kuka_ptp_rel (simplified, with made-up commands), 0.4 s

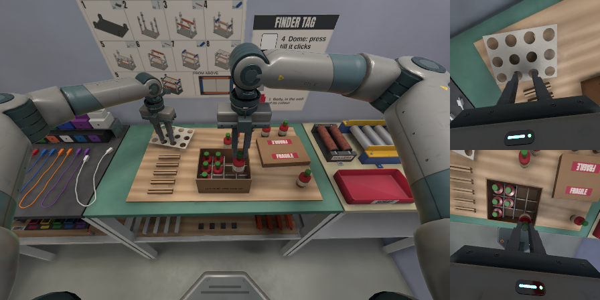R joints 93 24 -83 118 -83 96 -86, 486 -45 209, 0 0 -100, 0 -100 0, 19. L joints 86 37 -96 80 88 -81 31, 701 266 60, 0 0 -100, -22 -98 0, 38. Torso joints 688. Base. Head 0 48. Camera 136 1 612, 67 0 -74, 0 -100 0

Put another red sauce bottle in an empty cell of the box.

R: PTP_REL {A1 -0.18, A2 -6.24, A3 -0.32, A4 -3.85, A5 -0.77, A6 -0.21, A7 2.33}
R: GRIP(13.3)
